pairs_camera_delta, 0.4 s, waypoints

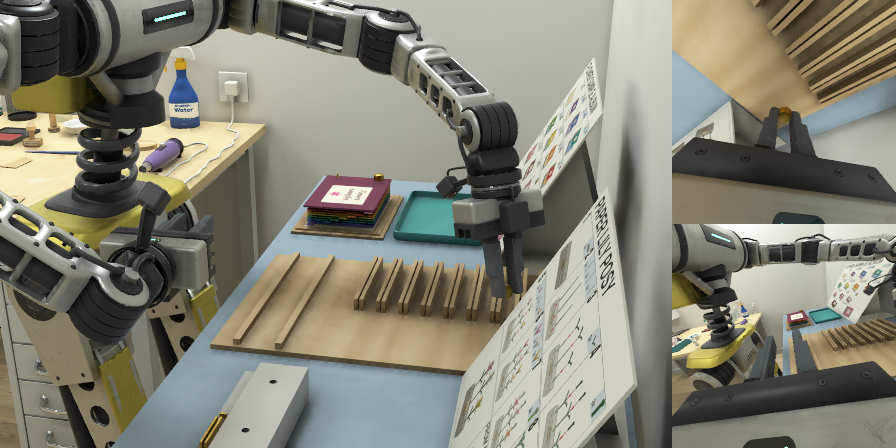R -167 1 1050, 23 -36 90, 97 7 -22, 24. L 224 81 1181, 14 98 14, 89 -18 41, 17. Base. Camera 585, -1 -93 -36

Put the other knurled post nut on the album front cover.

R: position x=+0 y=+0 z=+0 | L: position x=-30 y=-76 z=+118 rotation rx=+0.3 ry=-0.2 rz=+0.4 grip=-17 | base forward=+0 left=+0 turn_left=+0.0
